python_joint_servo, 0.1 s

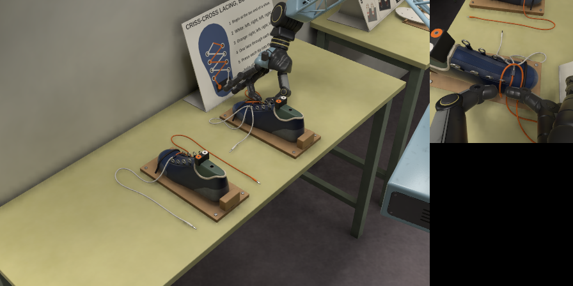R joints 55 82 32 62 -7 66 -34, 696 -352 54, -3 60 -80, 100 -3 -6, 13, tips 0 -19 158, 30 125 156, 0 17 160, -30 124 157. Torso joints 694. Base. Camera 60 969 1087, 41 -66 -63, -86 -52 -2
arm.servo_j([0.958, 1.433, 0.558, 1.087, -0.117, 1.151, -0.601])
arm.gripper.move(0.013)
arm.move_thumb(0.000, -0.019, 0.158)
arm.move_index(0.030, 0.125, 0.156)
arm.move_middle(0.000, 0.017, 0.160)
arm.move_ring(-0.030, 0.124, 0.157)
torso.move(0.694)
base.move(0.000, 0.000, 0.000)

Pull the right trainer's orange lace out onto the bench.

arm.servo_j([0.956, 1.431, 0.558, 1.091, -0.116, 1.147, -0.599])
arm.gripper.move(0.008)
arm.move_thumb(0.000, -0.016, 0.158)
arm.move_middle(0.000, 0.013, 0.160)
arm.move_ring(-0.030, 0.125, 0.157)
